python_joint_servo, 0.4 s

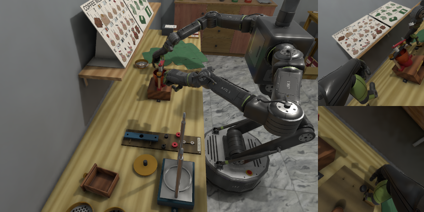R joints 83 41 -100 78 60 -46 49, 629 -229 64, -1 1 -100, 100 7 -1, 21, tips 15 22 125, 15 72 126, 6 43 75, -10 40 66, -22 39 59. L joints 75 74 -82 123 42 -28 46, 510 212 218, 44 -24 -87, -76 41 -50, 12, tips 17 -27 106, 18 -66 108, 6 -44 74, -10 -40 66, -22 -39 60. Torso joints 359. Base. Camera 448 977 760, 11 -74 -66, -99 -14 0
right.servo_j([1.443, 0.709, -1.749, 1.358, 1.052, -0.797, 0.851])
right.gripper.move(0.021)
right.move_thumb(0.015, 0.022, 0.125)
right.move_index(0.015, 0.072, 0.126)
right.move_middle(0.006, 0.043, 0.075)
right.move_ring(-0.010, 0.040, 0.066)
right.move_little(-0.022, 0.039, 0.059)
left.servo_j([1.317, 1.299, -1.431, 2.144, 0.727, -0.486, 0.808])
left.gripper.move(0.012)
left.move_thumb(0.017, -0.027, 0.106)
left.move_index(0.018, -0.066, 0.108)
left.move_middle(0.006, -0.044, 0.074)
left.move_ring(-0.010, -0.040, 0.066)
left.move_little(-0.022, -0.039, 0.060)
torso.move(0.359)
base.move(0.000, 0.000, 0.000)

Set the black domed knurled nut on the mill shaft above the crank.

right.servo_j([1.403, 0.697, -1.751, 1.331, 1.022, -0.764, 0.864])
right.move_thumb(0.015, 0.021, 0.125)
right.move_index(0.015, 0.073, 0.126)
right.move_little(-0.021, 0.039, 0.059)
left.gripper.move(0.013)
left.move_ring(-0.010, -0.041, 0.065)
left.move_little(-0.021, -0.040, 0.060)
